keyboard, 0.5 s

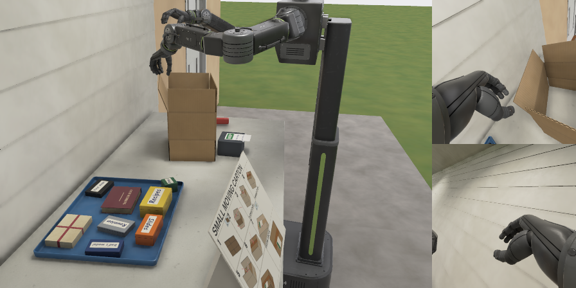R -203 192 1755, -51 57 -65, -60 -77 -20, 24, tips 13 21 104, 18 57 105, 3 58 105, -11 58 102, -23 59 92. L -199 345 1511, 5 98 21, 81 8 -59, 24, tips 13 -21 104, 17 -57 105, 3 -58 105, -10 -58 102, -23 -60 92. Base. Camera 746, 1 40 92, 100 -1 0

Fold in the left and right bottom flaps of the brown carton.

R> d28 f102 w26 i24 q21 l1 L> d44 f20 s23 k1 e14 j7
